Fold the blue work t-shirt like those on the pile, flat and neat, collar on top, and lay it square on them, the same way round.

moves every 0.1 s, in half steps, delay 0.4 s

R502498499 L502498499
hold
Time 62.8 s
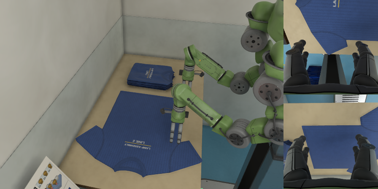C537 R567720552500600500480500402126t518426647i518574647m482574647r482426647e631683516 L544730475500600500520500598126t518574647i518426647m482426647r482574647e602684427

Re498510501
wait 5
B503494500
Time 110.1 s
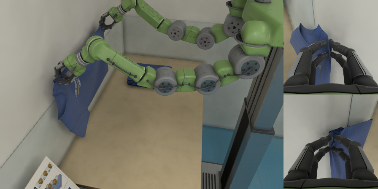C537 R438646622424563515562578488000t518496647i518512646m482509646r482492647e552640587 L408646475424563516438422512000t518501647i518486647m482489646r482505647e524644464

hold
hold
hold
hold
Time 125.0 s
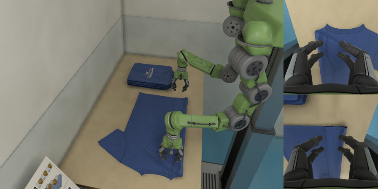C537 R566750597500600499598500480040t518472647i518528647m482528646r482471647e629691554 L536750449500600500402500520040t518528646i518472646m482471646r482528646e611697464

B544500500
B539500500
B528500500
B513500500
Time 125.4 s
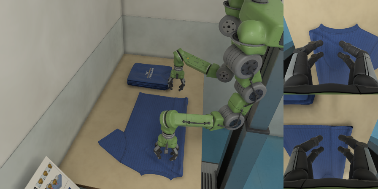C537 R557750599499600499598501480040t518472647i518528647m482528646r482471647e621691556 L527749451500600500402500520040t518528646i518472646m482471646r482528646e603697465

L518492497
hold
hold
hold
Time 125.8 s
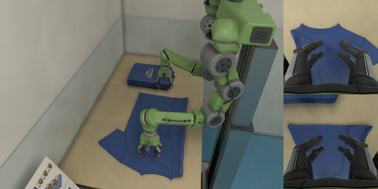C537 R539751602501600499598499480040t518472647i518528647m482528646r482471647e605691559 L509751455501600500402501520040t518528646i518472646m482471646r482528646e586696469

hold
hold
hold
hold
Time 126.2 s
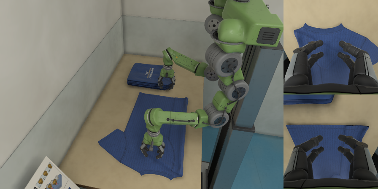C537 R543750601499600499598500480040t518472647i518528647m482528646r482471647e605691559 L513749454500600500402500520040t518528646i518472646m482471646r482528646e587697469

hold
R498496501t500502500i500498500m500499500r500503500 L494496507t500499500i500501500r500499500
R488494503t500503499i500496499m500497499r500505499 L478494514t500496500i500504500m500504500r500496500
R477492503t500512497i500484496m500484496r500517495 L464492522
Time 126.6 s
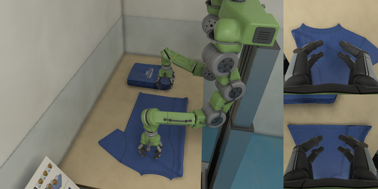C537 R540750602500600499598499480040t518472647i518528647m482528646r482471647e604691559 L511750454501600500402501520040t518528646i518472646m482471646r482528646e586697469

R470490506t500503500i500497500m500497500r500503500 L453490529
R465486509t500508498i500489497m500490498r500511497 L445486534t500497499i500505499m500504499r500496499
R464482507t500496501i500506502m500505502r500494502 L439482539t500492498i500512497m500512497r500488497
R462480508 L436482543t500499500i500502500m500502500r500498500
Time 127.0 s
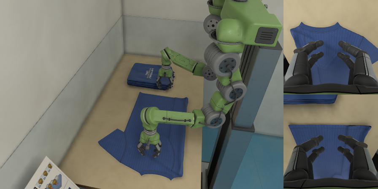C537 R539749602500600499598500480032t518476646i518524646m482524645r482477646e603691561 L507749457500600500402500520034t518525646i518475646m482474646r482526646e582697468

R462482508 L436482543t500495499i500507498m500507498r500493498
R462482508i500503501 L436482543t500504502i500493502m500494502r500506502
R462482508 L435480541
R462482508 L435480541
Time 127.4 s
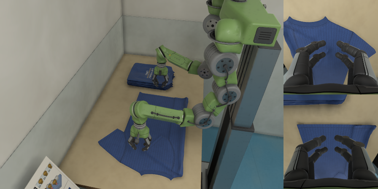C537 R530746604500600499598500480027t518478646i518521646m482521646r482480646e596690565 L493746466501600500402501520021t518520645i518483645m482482644r482518645e569696467

R462482508 L436482543t500502500
R462482508 L436482543
R464482507501500502500 L435482541
R464482507 L435480541
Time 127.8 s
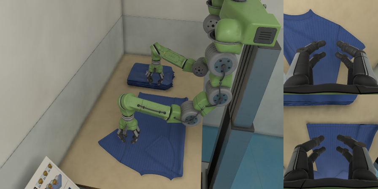C537 R522743606500600499598500480032t518476646i518524647m482523646r482477646e590690568 L481742474501600500402501520029t518523647i518478646m482477646r482522646e558694469

R461482506 L436480543
R462480508 L436480543
R462482508 L437482540
R467484505 L443484535
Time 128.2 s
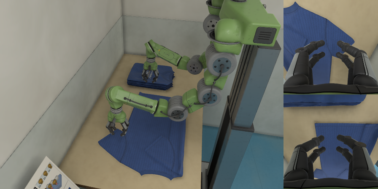C537 R513739608500600500598500480032t518476646i518524647m482523646r482477646e582688572 L466739484501600500402501520032t518524646i518476647m482476646r482524646e543689472

R474486505 L454484530
R480488504 L466488523
R487490501 L478490514
R496494500 L490494507
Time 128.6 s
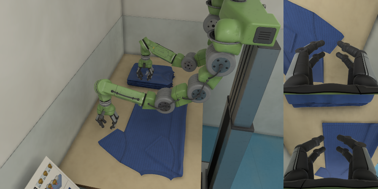C537 R505735609500600500598500480032t518476646i518524647m482523646r482477646e574685576 L451735493501600500402501520032t518524646i518476647m482476646r482524646e528681477

hold
hold
hold
hold
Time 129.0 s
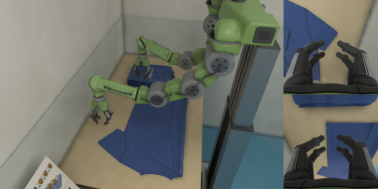C537 R500733610500600500598500480032t518476646i518524647m482523646r482477646e570684577 L444733498501600500402501520032t518524646i518476647m482476646r482524646e520675481

hold
R502502499 L502502499
R502512499e496514502 L502512499e498514501
R502528499e496530502 L504526498e500532500
R502542499e498542501 L504540498e500542500
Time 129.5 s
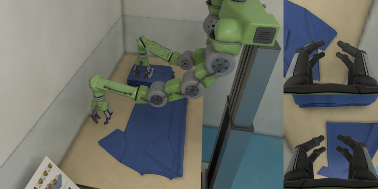C537 R500733610500600500598500480032t518476646i518524647m482523646r482477646e569683578 L444733498500600500402500520032t518524646i518476647m482476646r482524646e519675481

R501550497e498546501 L502550499e498544501
R501554497e498548501 L502556499e498544501
R502548499e498546501 L502550499e498544501
R503542501e498544501 L502542499e498542501
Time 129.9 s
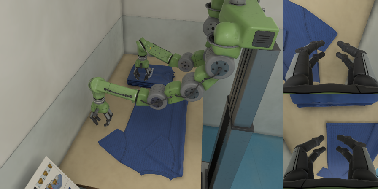C537 R500738610500600500598500480032t518476646i518524647m482523646r482477646e569687578 L444738498500600500402500520032t518524646i518476647m482476646r482524646e519678481

R504540498e498542501 L502538499e498540501
R504540498e498542501 L502538499e498540501
R502540499e496542502 L502540499e498540501
R502536499e496540502 L502534499e498540501
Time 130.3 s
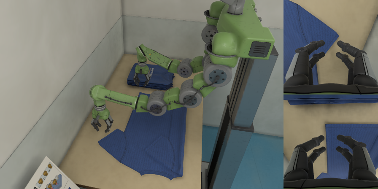C537 R500750610500600500598500480032t518476646i518524647m482523646r482477646e569697577 L444750498501600500402501520032t518524646i518476647m482476646r482524646e519688481

R502522499e496534502 L502522499e498534501
R502508499 Le498516501
hold
hold
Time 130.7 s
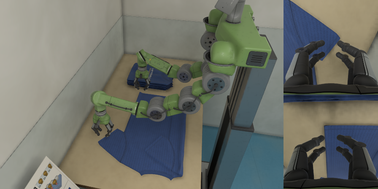C537 R500759610500600500598500480032t518476646i518524647m482523646r482477646e570707577 L444759498500600500402500520032t518524646i518476647m482476646r482524646e519698481

hold
hold
R502504499 L501506497
R502510499 L503512497
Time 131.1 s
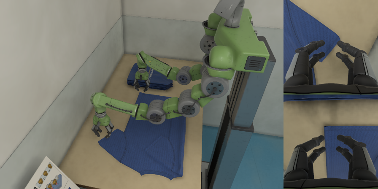C537 R500761610500600500598500480032t518476646i518524647m482523646r482477646e569711578 L444761498500600500402500520032t518524646i518476647m482476646r482524646e519703481

R502516499 L503516497501500502500
R504522498 L504522498
R504528500 L503528497
R504532500 L503532497
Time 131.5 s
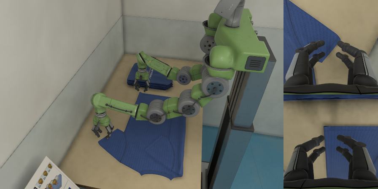C537 R500762610500600500598500480032t518476646i518524647m482523646r482477646e569711577 L444762498500600500402500520032t518524646i518476647m482476646r482524646e519703481

R503532501 L505532496
R502532499 L505532496
R504530498502502499500 L503530497498500501500
R504524498 L503524497
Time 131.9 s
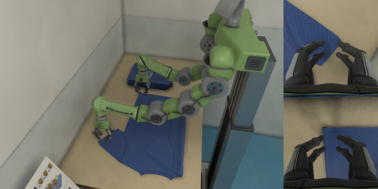C537 R501767610500600500598500480032t518476646i518524647m482523646r482477646e570713577 L444767498500600500402500520032t518524646i518476647m482476646r482524646e520704480

R504516500 L503516497
R504512500 L503512497
R502506499
hold
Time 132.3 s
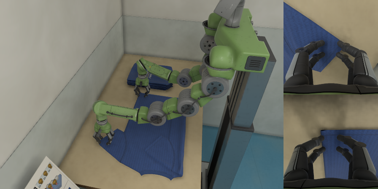C537 R501775610500600500598500479032t518476646i518524647m482523646r482477646e570715577 L444775497500600500402500520032t518524646i518476647m482476646r482524646e520705480

hold
R504504498t500502500i500497500m500498500r500502500 L506504498t500498500i500503500m500502500r500498500
R506504498t500504500i500495500m500496500r500504500 L508504499t500495500i500505500m500504500r500496500
R508502499 L510504498m500504500
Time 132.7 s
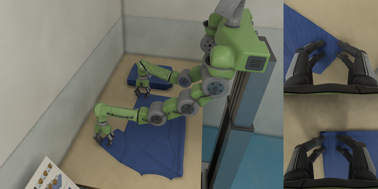C537 R501776610500600500598500479032t518476646i518524647m482523646r482476646e571716577 L444776497499600500402499520032t518524646i518476647m482476646r482524646e520705480

R508502499t500504500i500495500m500496500r500504500 L510504498t500495500i500505500m500504500r500496500
R508504499t500504500i500495500m500496500r500504500 L507504497t500495500i500505500m500504500r500496500
R508502499r500504500 L509504496t500495500m500504500r500496500
R508502499t500504500i500496500m500497500r500504500 L510504498t500495500i500504500r500496500
